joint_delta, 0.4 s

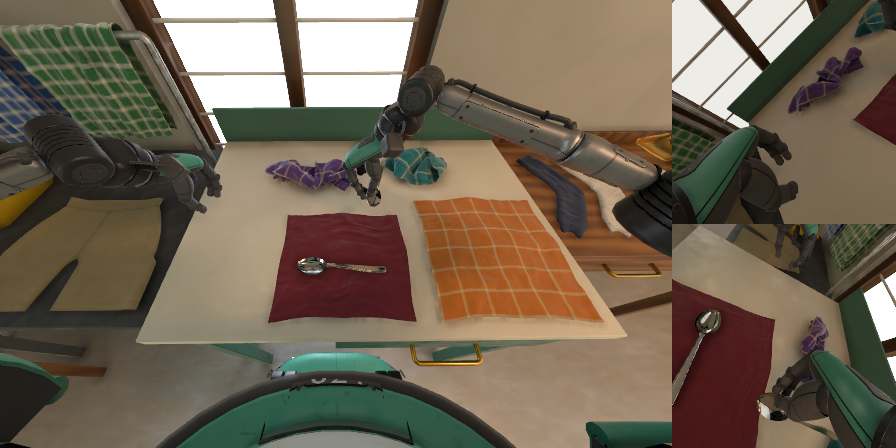R joints 81 40 -76 101 83 -74 -9, 475 -67 937, -10 -22 -97, 37 90 -24, 0, tips 15 40 124, 24 51 126, 6 53 125, -10 43 56, -22 42 50. L joints 34 84 -33 130 60 -59 39, 445 274 945, 0 0 -100, -98 18 0, 30, tips 15 -24 124, 24 -69 125, 7 -70 125, -10 -40 66, -21 -40 59. Torso joints 259. Base. Head 0 48. Camera 124 0 1302, 58 0 -81, 0 -100 0

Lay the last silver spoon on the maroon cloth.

R504490485556427487717500t501510497i499495498m500496498r500499500l501500500 L500500500500499500500501t500501500i500500500m500500500r500501499l501500500 B500500500
